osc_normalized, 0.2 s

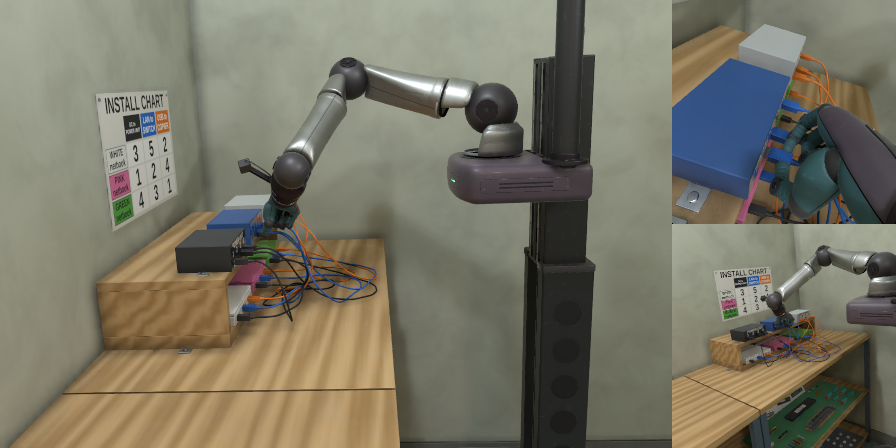R 590 22 150, 41 -10 -90, -7 -99 8, 3, tips 18 35 106, 18 60 109, 7 45 63, -10 43 56, -22 42 51. Base. Camera 341 1432 496, 5 -97 -22, -100 -4 -5

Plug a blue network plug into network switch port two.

[0.000, 0.000, 0.000, -0.001, 0.001, -0.007, 1.00, 0.000, 0.000, 0.000, 0.000, 0.000, 0.000, 0.000, 0.000, 0.000, 0.000, 0.000, 0.000, 0.000, 0.000, 0.000, 0.000, 0.000, 0.000]
